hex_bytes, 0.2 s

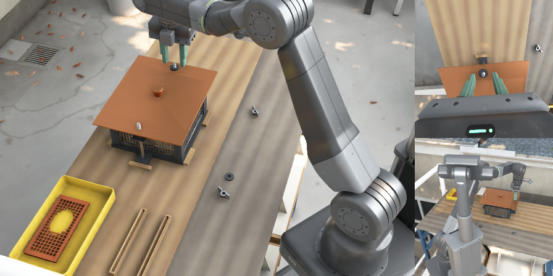R -94 881 1104, 0 100 0, 95 0 -32, 38. Camera 1894, -1 73 68, 100 1 0

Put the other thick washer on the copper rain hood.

7248DF769800800800A6D
